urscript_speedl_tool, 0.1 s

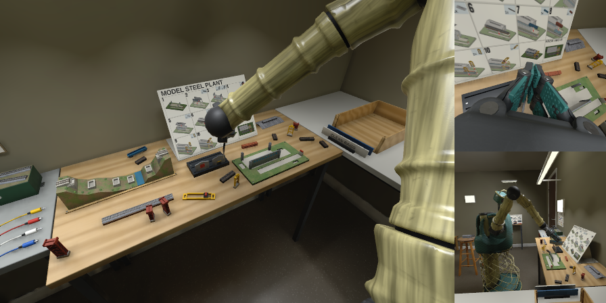R -9 427 679, 5 63 78, 100 0 -6, 2. Base. Head -22 38. Camera 575, 0 61 79, 100 0 0

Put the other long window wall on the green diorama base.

speedl(in_tool([0.012, 0.031, 0.003, 0.56, 0.00, -0.47]), a=5)
rq_move(255)
set_base([0.000, 0.000, 0.00])
set_head([0.00, 0.00])
